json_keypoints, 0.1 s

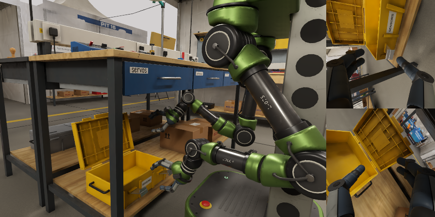R 539 -10 319, 83 38 -41, 55 -47 69, 72, tips 0 -45 146, 12 44 147, -12 44 147. L 336 205 162, 89 4 -45, -45 -1 -89, 73, tips 0 46 146, 12 -44 147, -12 -44 147. Camera -103 817 585, 56 -81 -17, -82 -58 2
{"right": {"points": [439.4, -55.0, 368.1, 513.9, 12.3, 287.8, 564.6, -31.3, 351.2], "thumb": [0.0, -45.1, 145.8], "index": [11.5, 44.1, 146.7], "middle": [-11.5, 44.1, 146.7]}, "left": {"points": [229.2, 200.1, 216.7, 314.9, 204.4, 120.9, 357.0, 205.6, 203.5], "thumb": [0.0, 45.5, 145.5], "index": [11.5, -44.3, 146.9], "middle": [-11.5, -44.3, 146.9]}}

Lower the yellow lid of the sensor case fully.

{"right": {"points": [486.6, -25.8, 380.0, 566.9, 52.0, 316.4, 612.8, -1.3, 376.6], "thumb": [0.0, -45.5, 145.9], "index": [11.5, 44.3, 146.3], "middle": [-11.5, 44.3, 146.3]}, "left": {"points": [230.2, 207.3, 198.4, 324.6, 212.3, 110.9, 358.8, 214.0, 197.8], "thumb": [0.0, 45.8, 145.8], "index": [11.5, -44.8, 146.9], "middle": [-11.5, -44.8, 146.9]}}
